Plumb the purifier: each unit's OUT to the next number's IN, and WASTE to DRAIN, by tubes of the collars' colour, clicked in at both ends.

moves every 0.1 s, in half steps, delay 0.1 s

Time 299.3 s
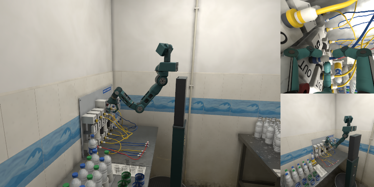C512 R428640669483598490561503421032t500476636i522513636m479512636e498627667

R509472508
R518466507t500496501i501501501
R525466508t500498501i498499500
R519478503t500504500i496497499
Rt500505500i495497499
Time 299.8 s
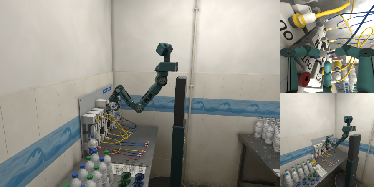C512 R431633670482598490560503420037t500471637i524514637m480512637e497626667

R500498497500500500500
Rt500502500
R504500498502500501500t500497500i503502500m496502500
R528504495510498501500t500491501i508505501m492505501
R556510490518494500500t500488506i513507508m487507508
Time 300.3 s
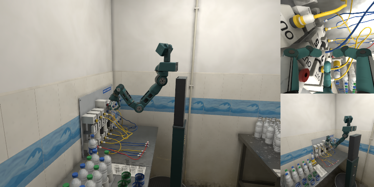C512 R432633669482598491560504420034t500474637i522513637m478513637e498627666

R585524475529488496500t500486513i514508515m488507513
R602534461538484493500t500485513i516509513m485509513
R614538456542480491500t500484509i515509508m484509508
R618538461540478490500t500485503i513507502m486508503
R618544470537474487500
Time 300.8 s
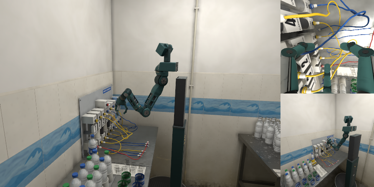C512 R456640662485597518571523433085t500451653i544526652m456526652e520638659

R615548477534472487500t500493500
R612556483534470487500i502501500
R610564489536468489500
R610568497536464486500
R605566503533462486500
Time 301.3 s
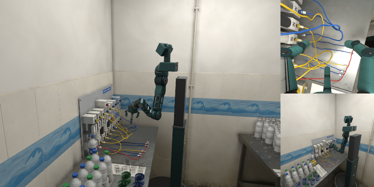C512 R485653657486588545587533463100t500441653i550529652m450529652e546645669

R586554508526468488500
R559540508518476492500
R530522505510488495500
R510510501
R501502498500500497500
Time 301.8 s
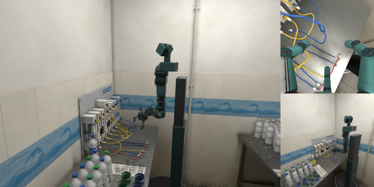C512 R501663659480580556595531489100t500441653i551529652m450529652e553645682

hold
hold
R493512471486516507500t500503500i497498500m503498500
R486526443476530513500t500509500i492496500m508496500
R468538439473540513500t500512500i489494500m511494500
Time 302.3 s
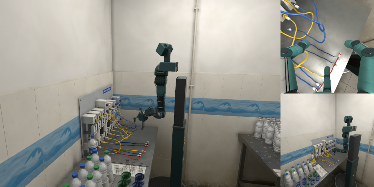C512 R501665655483583553593532481097t500443653i549528652m451528652e551645676

R458542454475540510500t500510500i489494498m511494498
R468530476485528505500t500511494i490494493m510494493
R488510492493510502500t500511489i490494489m510494488
R500500503t500511487i489494487m511494487
Rt500512490i490494491m510494491
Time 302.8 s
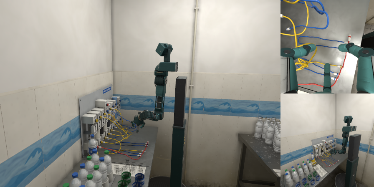C512 R494672647488589544584533456057t500462645i532518644m469518643e547645669

Rt500509494i491495495m509495496
Ri493496498
R500500497m504498499
R500500497t500503500
Rt500495502i497498499m503498499
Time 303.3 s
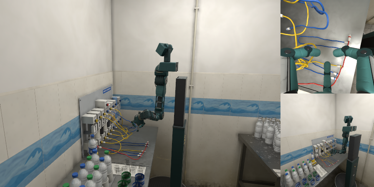C512 R494672647488589544584533456034t500473637i521512636m479512637e547645669

Rt500504497i491495495m510494495
Rt500503498i498499499m502499499
Rt500510496i494497497m506497497
Rt500502502i505503503m495503503 B499500497
Rt500500502 B497500489
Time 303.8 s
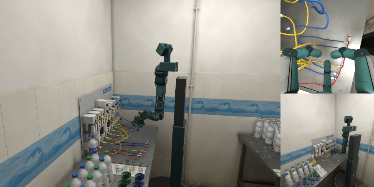C512 R494672647488589544584533456020t500479634i515508634m485509634e547645669

B493500476
B488500462
Rt500499500 B484501450
B482501440
B479501432
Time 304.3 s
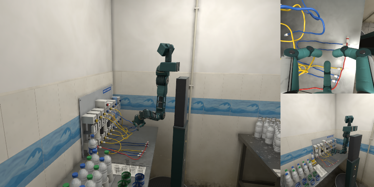C512 R497672654493589545578533447029t500477637i520511637m480511637e553645670

B477502426
R499500502 B475502420
B475502418
B475502420
B476502422
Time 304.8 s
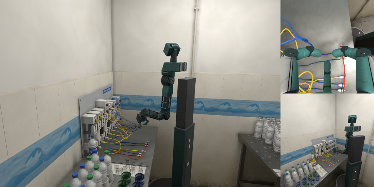C512 R507672669506589545561533427030t500477637i520511637m480511637e566645669

B477502427
B479502433
B481501442
B485501453
R496502504 B489501465
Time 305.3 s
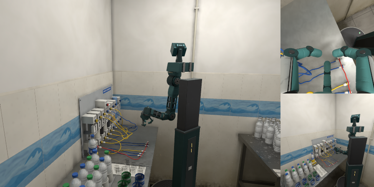C512 R519672679516589542541533415030t500477637i520511637m480511637e575645665

B493501476
B496500489
R500500496 B493500497
B483500501
B469500501
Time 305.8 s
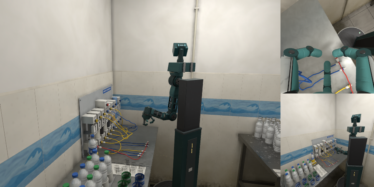C512 R523672680519589541536533413030t500477637i520511637m480511637e578645662

B456500503
B445500503
B438500503
B435500503
B435500503
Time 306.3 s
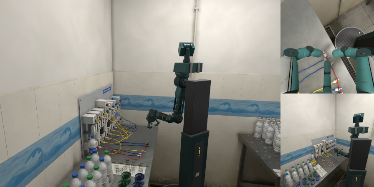C512 R536672658519589541536533413030t500477637i520511637m480511637e593645639

R498500504 B437500503
B444500502
B453500502
B465500501
B479500501
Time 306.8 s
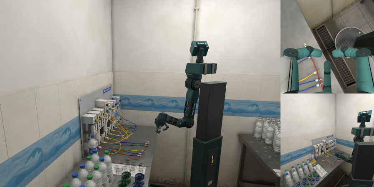C512 R552672632518589542537533413030t500477637i520511637m480511637e607645616

hold
hold
hold
hold
hold
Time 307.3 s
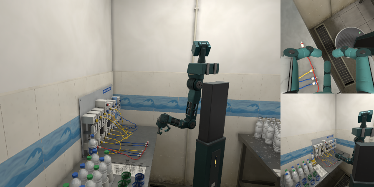C512 R553672630518589541538533413030t500477637i520511637m480511637e608645614

hold
hold
hold
hold
R482514508496512506500
